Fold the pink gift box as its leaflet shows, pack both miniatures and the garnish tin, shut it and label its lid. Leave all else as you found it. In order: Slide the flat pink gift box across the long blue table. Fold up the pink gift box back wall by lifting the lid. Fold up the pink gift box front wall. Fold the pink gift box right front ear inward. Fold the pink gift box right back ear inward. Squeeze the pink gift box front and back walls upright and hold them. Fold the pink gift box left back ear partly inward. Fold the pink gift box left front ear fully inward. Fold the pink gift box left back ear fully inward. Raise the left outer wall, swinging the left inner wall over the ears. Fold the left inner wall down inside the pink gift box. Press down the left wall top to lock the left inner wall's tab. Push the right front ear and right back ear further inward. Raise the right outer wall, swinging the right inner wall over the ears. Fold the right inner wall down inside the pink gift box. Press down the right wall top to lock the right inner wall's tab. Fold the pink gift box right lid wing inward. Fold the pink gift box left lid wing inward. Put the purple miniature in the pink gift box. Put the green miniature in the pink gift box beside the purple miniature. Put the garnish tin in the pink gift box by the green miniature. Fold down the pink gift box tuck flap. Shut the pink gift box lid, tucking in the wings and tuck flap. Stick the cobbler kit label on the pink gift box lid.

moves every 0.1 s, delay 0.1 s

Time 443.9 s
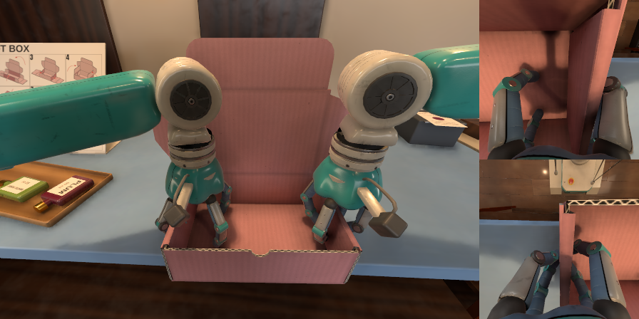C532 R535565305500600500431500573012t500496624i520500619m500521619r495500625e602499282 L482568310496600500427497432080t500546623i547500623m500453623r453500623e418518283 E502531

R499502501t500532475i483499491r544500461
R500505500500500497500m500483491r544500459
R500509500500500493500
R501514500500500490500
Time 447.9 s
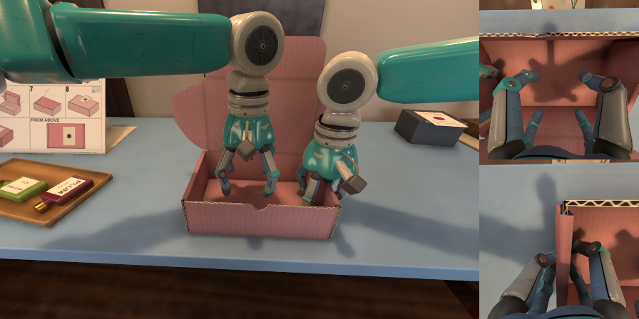C532 R536566322504600500433502574012t500495625i521500619m500520619r494500628e596497285 L503559326499600500425499434080t500546623i547500623m500453623r453500623e439499293 E502531

R504489501514501502500t500498499i504500500m500504500r497500497 L500522502
R504489501514501502500t500491498i510500501m500510501r490500497 L500520501
R503491501514501500500t500481498i523500503m500523503r479500498 L500512501
R503493502514501500500t500473498i528500503m500529503r474500498
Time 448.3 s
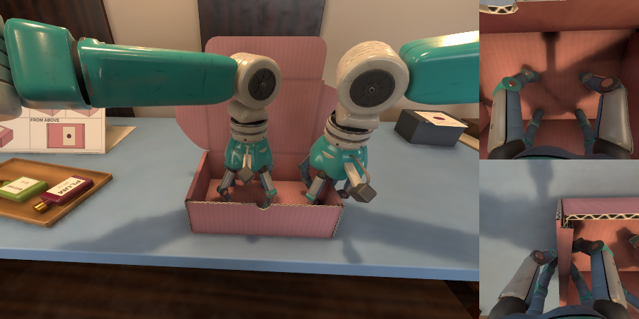C532 R538563324502598521434485574026t500488625i527500620m500527620r488500624e603496283 L503569328500600500424500435080t500547623i547500623m500453623r453500623e442503292 E502531

R502495503514500500500i520500503m500521503 Lr501500501
R502496502514500499500i509500501m500510501
R500496502514500499500t500496500i499500500m500500501
R500496502513500499500i496500500m500496500r498500500
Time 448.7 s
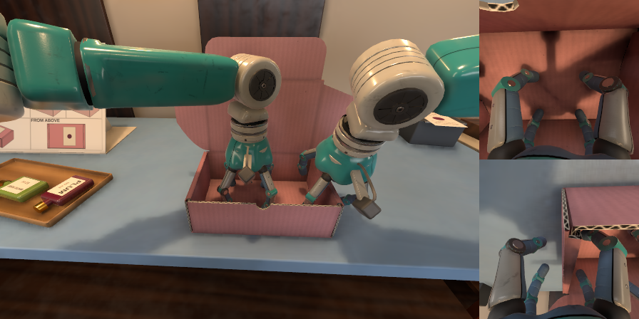C532 R539560325503591541434470569073t500464623i550500623m500551623r465500623e605497281 L503569328500600500424500435080t500547623i547500622m500454623r453500623e442503292 E502531

R501496502513500499500i494500500m500494500e502502498
R502496502514500499500i493500500m500493500
R502496503514500499500i493500500m500493500
R501498502513500499500i493500500m500493500
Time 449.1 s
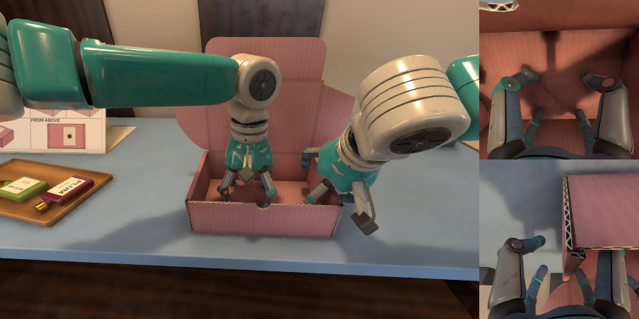C532 R539559326504582557434459563068t500464623i545500623m500546623r464500623e606498280 L503569328500600500424500435080t500547623i547500622m500453623r453500623e442503292 E502531

R501502502508500499500i493500500m500492500 Li500500502
R501508501 Lt500498500
R502510501
R502509500500500499500 Lr501500501
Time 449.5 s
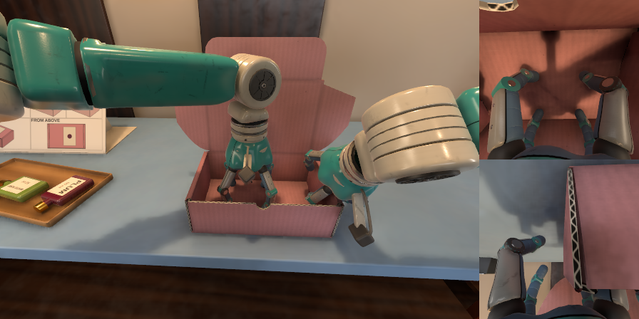C532 R540561327505574567433453558060t500464623i537500623m500537624r464500623e606502279 L503569328500600500424500435079t500546623i547500623m500453623r453500623e442503292 E502531

R503509500500500498500 Lt500501500
R504511500500500497500 Lt500501500
R505514500500500494500
R506516500501500491500 Li499500501
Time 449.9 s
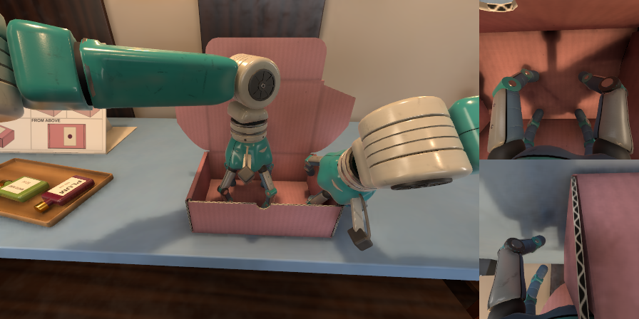C532 R540562327506575566432455558059t500464623i536500623m500536624r464500623e605502279 L503569329500600500424500435079t500546623i547500623m500453623r453500623e442503292 E502531

R506516500502500492500
hold
hold
hold
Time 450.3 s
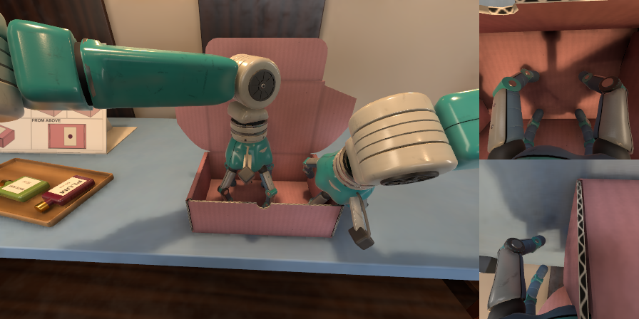C532 R540562327510577563430460559059t500464623i536500623m500536624r464500623e604501280 L503569329500600500424500435080t500546623i547500623m500453623r453500623e442503292 E502531

R504507501505500499500t500505500m500495500r504500500
R502499502506500502500t500512500m500487500r512500500e504500498 L499509500
R500491503506500504500t500512500
R498482503503499505500t500513500m500500499r512500500
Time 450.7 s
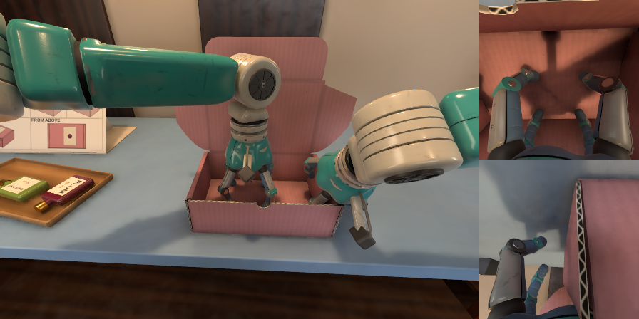C532 R540562327508577563431459559052t500468623i536500623m500533624r468500623e605500280 L503568329500600500424500435080t500547623i547500623m500453623r453500623e442503292 E502531

R500467501490500504500t500513500r512500500
R502456499477501504500t500511500r512500500
R506459499473502509500t500503498i492500499m500488498r506500498
R511470500476504516500t500512492i474500492m500470490r519500489
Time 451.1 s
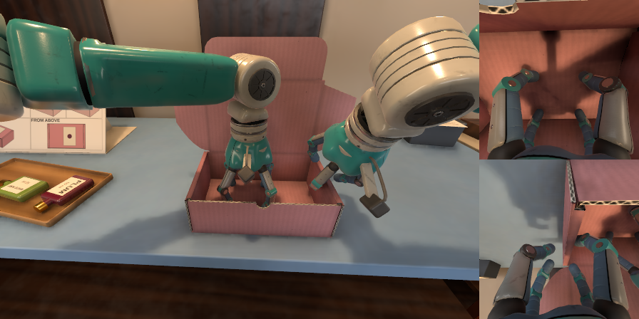C532 R540550326502586551433463565035t500484624i536500623m500532623r481500624e608491282 L503568329500600500424500435080t500547623i547500623m500453623r453500623e442503292 E502531

R517479502479506522500t500502500i497500500m500498500r504500500
R520485503480508525500i495500501m500498501r500500502
R522487504481509526500i494500503m500498504r495500505
R521488505482509526500i491500501m500492502
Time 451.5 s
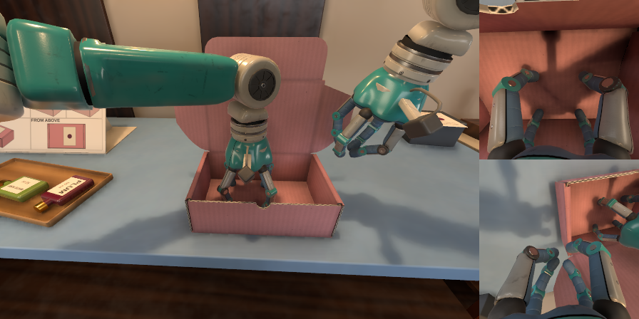C532 R546540326478595521449470581018t500489622i525500622m500520621r490500621e619485276 L503568329500600500424500435080t500547623i547500623m500453623r453500623e442503292 E502531

R520489507482509526500i488500500m500496500
R519490509482510526500i495500500m500495500
R518491512482511525500t500503499i496500498m500495498r504500498
R516492513482511525500t500501500i498500500m500497500r501500500
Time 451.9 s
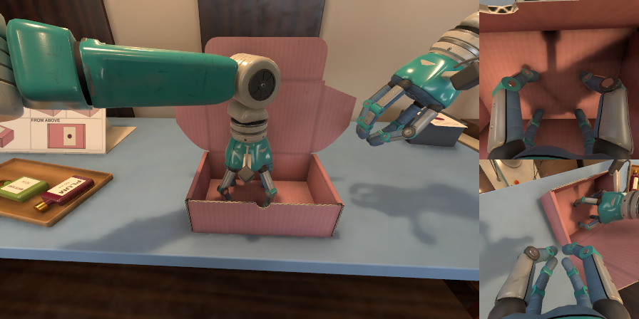C532 R554535329444583503473478594014t500488623i515500623m500515623r487500623e626489268 L503568329500600500424500435080t500547623i547500623m500453623r453500623e442503292 E502531

R513493516483512525500t500499500i498500500m500499500 Li498500502
R511495520484512523500
R505498532490507515500t500499500r499500500
R499500543496503506500
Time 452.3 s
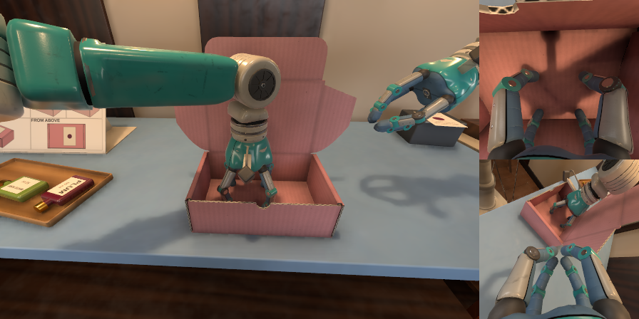C532 R560531337416555497496499600011t500487623i512500623m500512623r488500623e620497270 L503568329500600500424500435080t500547623i547500623m500453623r453500623e442503292 E502531

R481500537499501502500
R464501521500500502500e471499521
R473501497500500502500 Li498500501r501500500
R494500477500501501500
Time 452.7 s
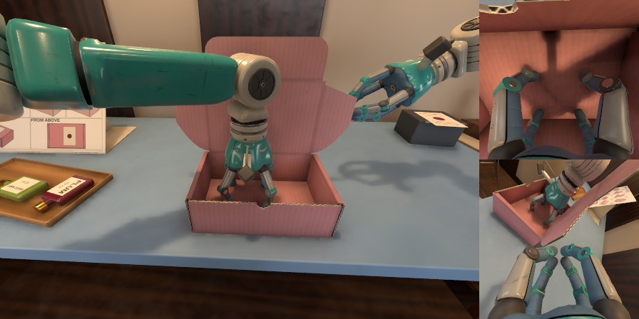C532 R550531349414550497496500600011t500488623i512500623m500512623r488500623e609497279 L503568328500600500424500435080t500547623i547500623m500453623r453500623e442503292 E502531

R502502466500504500500
R494501465500507500500
R485501470500511500500 Lr501500501
R481500476500515500500
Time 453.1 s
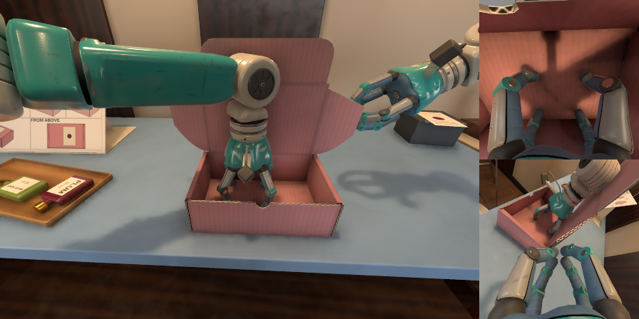C532 R548531336414550504504500600009t500490622i512500623m500512623r488500623e623500265 L503568328500600499424500435080t500547623i547500623m500453623r453500623e442503292 E502531

R480500483500517500500t500496502e518495481
R481499489500517501500e513491488
R482499493500516501500
R483500496500516500500t500496502
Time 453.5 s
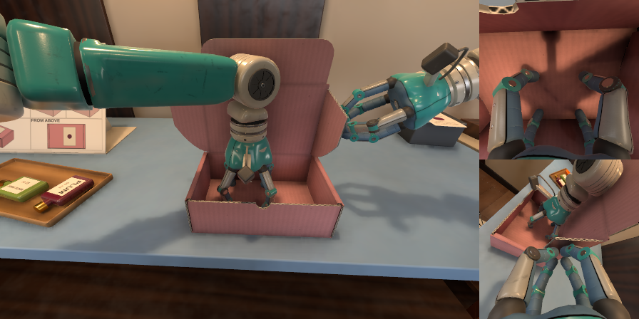C532 R540532329417550525529500596010t500489623i511500622m500512623r488500623e629497259 L503569328500600500424500435080t500547623i547500623m500453623r453500623e442503292 E502531

R482500500500516500500i502500501
R481499502500514500500t500499500 Lr502500501
R487499501500509501500t500501499i503500502
R503499497500499501500t500502499i504500502e503498497
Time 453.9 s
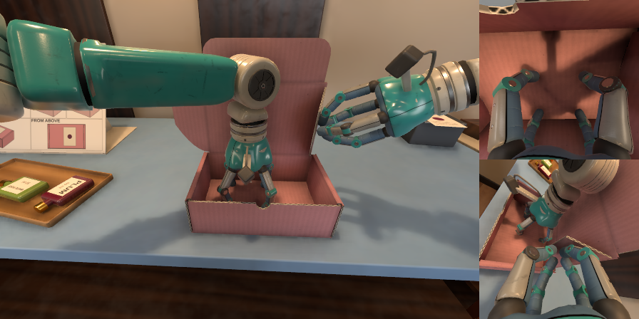C532 R533532329424550542548500587013t500486624i510500622m500512623r488500623e629492262 L503569328500600500424500435080t500547623i547500623m500453623r453500623e442503292 E502531

R517500492499490500500e508502488
R527500491500485499500i504500502e509515480
R536501490500482500500e507523476 Li498500501
R535500491500483501500
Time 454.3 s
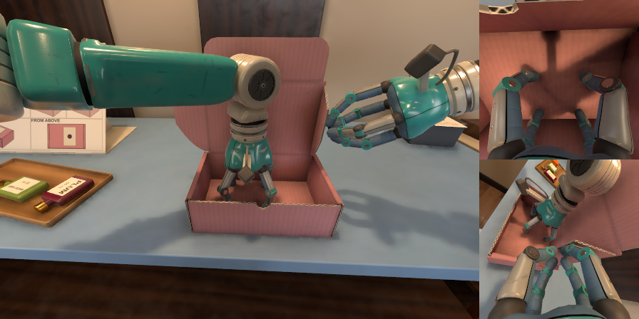C532 R539532326420551533538500592011t500488623i513500623m500512623r488500623e632494257 L503568328500600500424500435080t500547623i547500623m500453623r453500623e442503292 E502531

R520498495500490501500i500500499
R505499499500496500500i498500499
Lr502500501
hold
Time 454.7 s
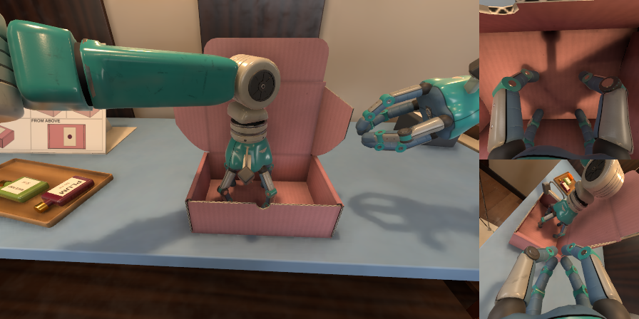C532 R548532323415550519523500597011t500488623i513500624m500512623r488500623e633499252 L503569328500600500424500435080t500547623i547500623m500453623r453500623e442503292 E502531

R499501499502498497500t500493500i506500499m500507500r493500500 L499507499t500493500i492500501m500507500r508500501
R495503492505491489500t500485500i515500500m500516500r484500500 L499502499t500488500i488500500m500512500r512500500
R492504486508484482500t500477500i523500500m500523500r477500500 L499497499t500488500m500512500
R491505484509482480500t500474500i528500500m500527500r473500500 L498492500t500488500i488500500m500512500r512500500
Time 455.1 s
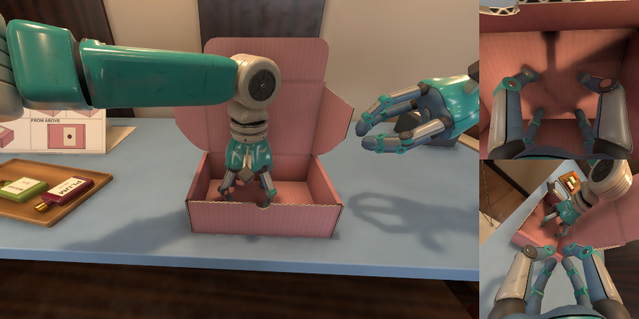C532 R547533321418555517517495598022t500482623i517500623m500517623r483500623e633497254 L503569328500600500424500435069t500541623i546500623m500458623r455500623e442503291 E502531

R490505484509482480500t500479500i523500500m500523500r477500500 L499480497t500488500i488500500m500512500r512500500
R489504485509482480500 L499464490501499500500t500488500i488500500m500512500r512500500
R487504489509482480500 L496453486500498500500t500488500i488500500m500512500r512500500e482481510
R483505493508482479500m500504500 L486451486t500488500i487500500m500512500r513500500
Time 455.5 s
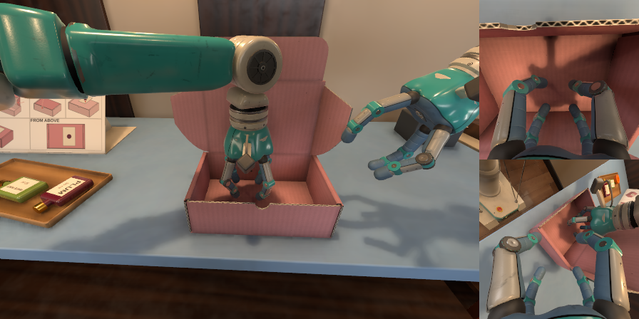C532 R543536314435576505486481597075t500455623i544500623m500543623r456500623e630490261 L503561326500600501425500434041t500526623i530500623m500472623r470500623e439500293 E502531

R478505497506483477500m500503500 L474456490499497497500t500489500i487500500m500512500r513500500
R474505501504485476500m500502500 L462467496497492488500t500495500i488500500m500506500r511500500
R470506505503486476500m500501500 L452478501495488480500t500496500i494500500m500506500r506500500
R469507509503486477500m500499500 L447484505494486476500t500496498i494500497m500506497r506500497
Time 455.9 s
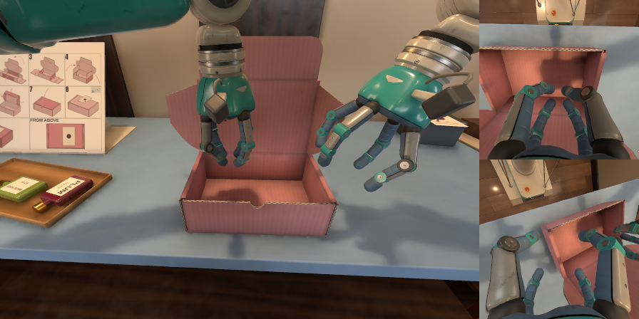C532 R534539313467594499453484587080t500454623i546500623m500548623r454500623e612485280 L490541323512599498432507427016t500514623i515500624m500484624r485500624e414496293 E502531

R469509512503487479500 L447487506494485475500t500484491i480500487m500522487r521500487
R470514513502489482500 L447488506494485475500t500501500i499500500m500501500r501500500
R472519515502492486500 L454489508493486477500t500504502
R474526519 L470491514490488480500
